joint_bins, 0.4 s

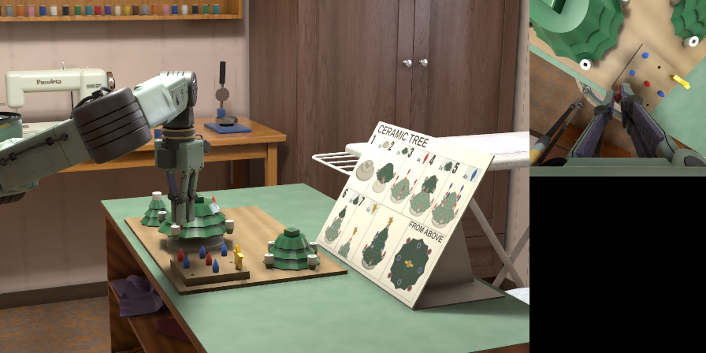R joints 70 109 -75 128 -67 90 31, 582 -11 116, 0 0 -100, 49 -87 0, 10. Torso joints 587. Base. Camera 61 -1482 535, 42 88 -22, 90 -43 0

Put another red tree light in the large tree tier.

91 128 128 118 128 132 184 0 128 128 128 128
